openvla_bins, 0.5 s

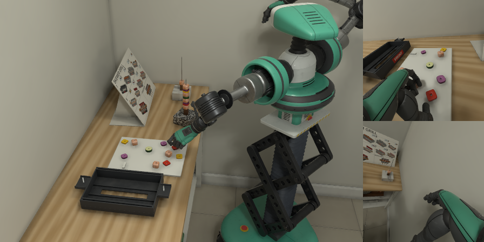R 467 -496 1991, 0 83 56, -66 -42 63, 96, tips 15 -12 123, 21 106 124, 4 106 125, -13 107 122, -28 104 102. L -15 106 1864, -19 55 81, 89 -26 38, 26, tips 16 -19 106, 16 -75 108, 6 -44 74, -10 -40 66, -22 -39 59. Base. Camera 1182, -1 -83 -56

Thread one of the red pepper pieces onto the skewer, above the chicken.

128 128 128 128 128 128 255 128 128 128 128 128 128 128 128 128 128 128 128 128 128 128 119 134 141 128 129 129 52 128 126 128 128 131 127 128 128 128 128 128 128 128 128 128 128 128 128
